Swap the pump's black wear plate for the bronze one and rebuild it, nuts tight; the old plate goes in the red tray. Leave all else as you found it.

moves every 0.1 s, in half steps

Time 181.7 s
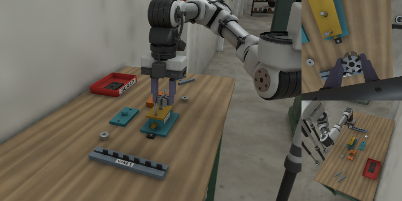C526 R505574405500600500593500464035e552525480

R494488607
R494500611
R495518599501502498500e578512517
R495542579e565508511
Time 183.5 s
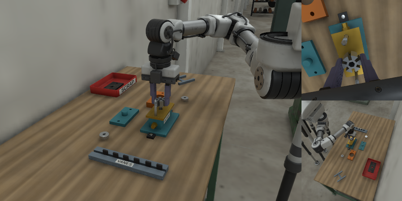C526 R504591431501600500593499462035e574538488

R500524500
R500520500
R500512500
hold
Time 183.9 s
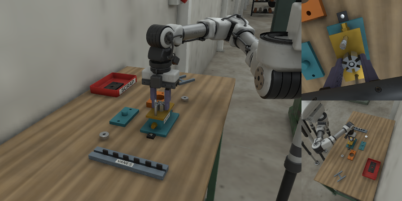C526 R504594431500600500593500463035e574540489

R500504500500500500500
hold
hold
R500504500500500500513
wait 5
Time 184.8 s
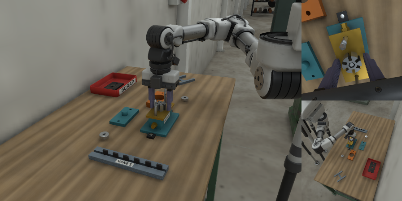C526 R504594431500600500593500463048e574540489

R500488500
R500468500
R495442496500500500468
R488422484
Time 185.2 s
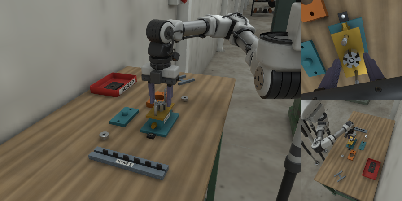C526 R504588431500600500593500462048e574537488

R478424471500514500500
R469448458500542500500
R457474444500566500500
R445492427500580500500e415452464
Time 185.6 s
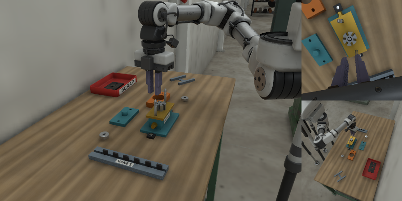C526 R498577423500600500580500441016e565526484

R436498417500586500500e392482463
R432500413500588500500e382506460
R432502413500588500500e390502453
R435504414500588500500e399500446
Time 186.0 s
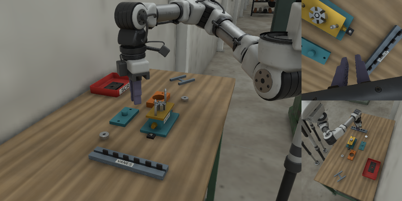C526 R484577406501600500533500405016e542524475

R443506422499590502500e414500446
R452512435499590502500e429514457
R458528446499576502500e441514461
R458548446500552500500e444516460
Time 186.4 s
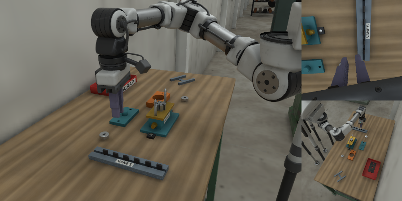C526 R474580392500600500474500403016e526525466

R464568453500526500500e450522465
R475580467500510500500e461534478
R488576484
R494560495
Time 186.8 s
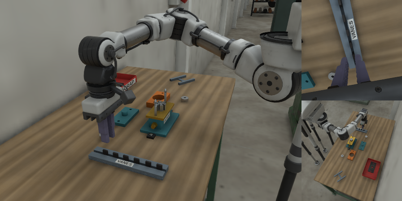C526 R468594385501600500462500407016e518531460

R498538499
R500516500
hold
hold
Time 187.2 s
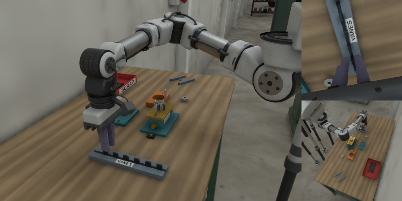C526 R468599384500600500463500407016e517533461

hold
R499514502500502500500
R499526502502504501500
R500530500
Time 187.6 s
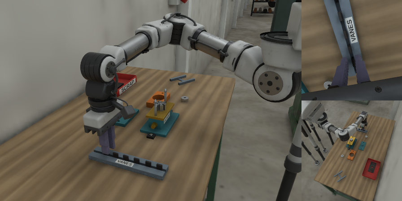C526 R468603385500600501461501408016e517534461

R501524498499500502484
R500514500
R499506502500500500500
hold
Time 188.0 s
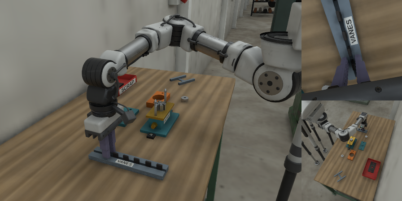C526 R468605385500600500461500408014e517535461

hold
hold
R500496500
R500480500
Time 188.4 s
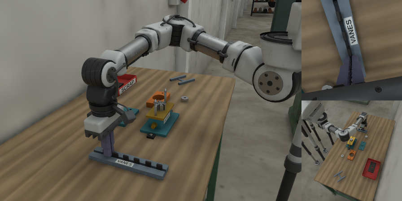C526 R468605384500600500461500408004e517535461

R500460500
R503438503
R508420508
R519412522
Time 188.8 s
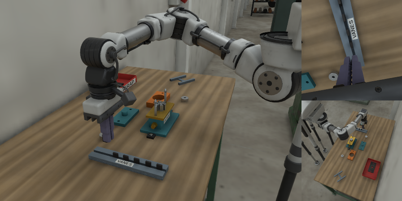C526 R469591386500600500461500408004e519530461

R531416534500506500500
R536438542500532500500e547480532
R536460542501562498500e541502536
R540478548499582497500e550502540
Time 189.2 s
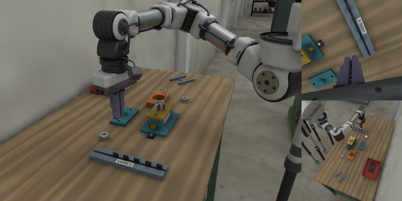C526 R476580394500600500437500423004e528525467

R547484556498588499500e567488541
R556486566500588500500e576502549
R561488573501588498500e585504549
R563492579501588498500e600492545
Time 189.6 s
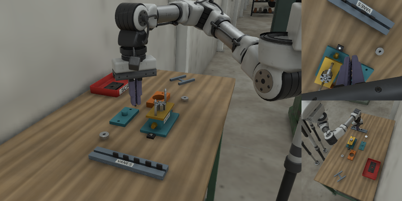C526 R486577406499600500406499466004e543525476

R562492576501588498500
R556494566500586500500
R547500556500580500500
R536522542501554498500
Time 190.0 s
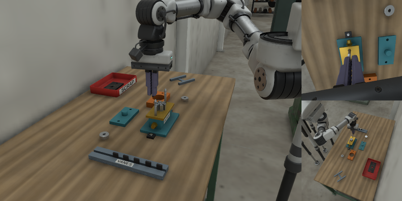C526 R498576421499600500405499531004e564520481

R527540532501526498500
R515546520e521526516
R505538509
R500522500
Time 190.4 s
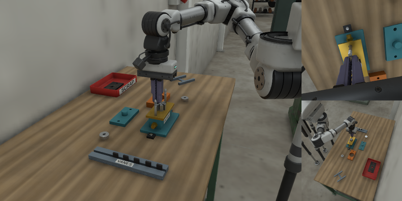C526 R501585424500600500407500536004e570523483

hold
R500500500
hold
hold
R501506503
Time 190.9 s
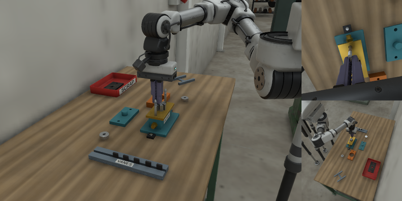C526 R501585424500600500407500536004e569523484

R501512503
R501516503
R502516501
R500520500
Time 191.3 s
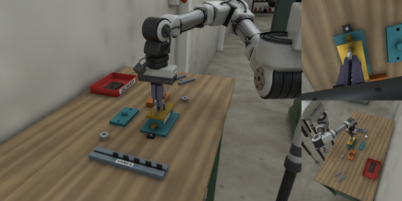C526 R501588424500600500407500536004e570524484

R500522500
R499520502
R501514503
R501508503
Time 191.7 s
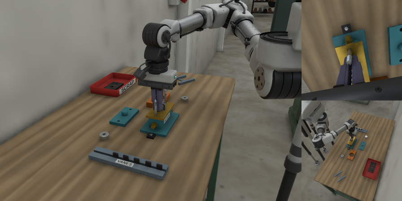C526 R501592425500600500407500536004e569526484

hold
hold
hold
R500500500500500500511
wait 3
